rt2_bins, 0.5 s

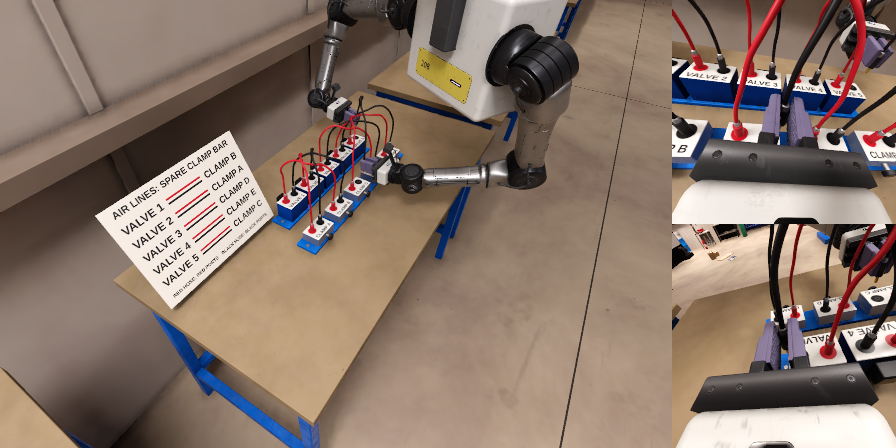R 104 -392 143, -46 87 -15, 89 46 -2, 12. L 196 -154 117, 46 -88 -10, -89 -46 -1, 12. Base. Camera 772 719 885, -33 -62 -71, -89 46 1

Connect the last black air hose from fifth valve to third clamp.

0 134 137 115 137 128 134 254 139 128 113 128 130 144 254 128 128 128
